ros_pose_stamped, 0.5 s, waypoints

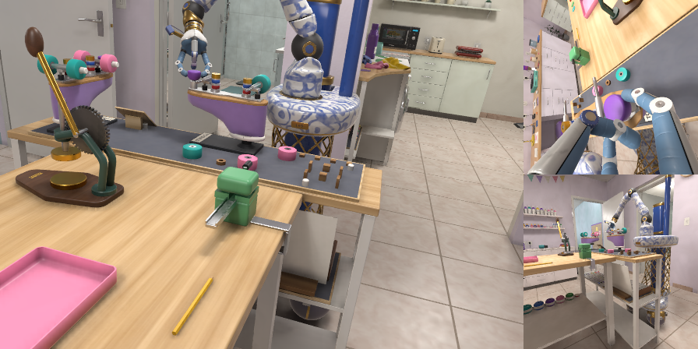R 337 -300 1018, 68 34 -65, -57 -30 -76, 41, tips 0 28 102, 26 11 148, -26 12 147. Base. Camera 1567 248 1246, -90 -22 -39, -27 96 10
pose: {position: {x: 0.3373, y: -0.3000, z: 1.0176}, orientation: {x: -0.774, y: 0.474, z: -0.221, w: 0.358}}
gripper: {position: 0.0407}
thumb: {thumb_x: 0.0000, thumb_y: 0.0284, thumb_z: 0.1022}
index: {index_x: 0.0255, index_y: 0.0114, index_z: 0.1478}
middle: {middle_x: -0.0261, middle_y: 0.0119, middle_z: 0.1473}
base: {forward: 0.0000, left: 0.0000, turn_left: 0.000}

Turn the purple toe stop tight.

pose: {position: {x: 0.3368, y: -0.3006, z: 1.0177}, orientation: {x: -0.774, y: 0.473, z: -0.221, w: 0.357}}
gripper: {position: 0.0531}
thumb: {thumb_x: 0.0000, thumb_y: 0.0280, thumb_z: 0.1023}
index: {index_x: 0.0340, index_y: 0.0176, index_z: 0.1473}
middle: {middle_x: -0.0328, middle_y: 0.0180, middle_z: 0.1463}
